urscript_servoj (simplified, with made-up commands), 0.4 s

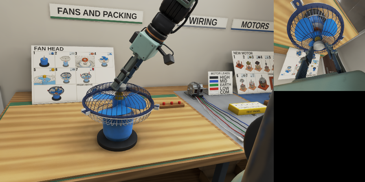R joints -29 7 -15 120 43 39 -80, 460 227 238, 24 48 -85, -89 45 0, 50. Torso joints 330. Base. Camera -163 246 447, 93 -11 -36, -9 -99 7
servoj([-0.4987, 0.1195, -0.2606, 2.1021, 0.7546, 0.6813, -1.3967])
rq_move(163)
set_torso([0.330])
set_base([0.000, 0.000, 0.0000])

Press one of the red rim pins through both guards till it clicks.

rq_move(137)
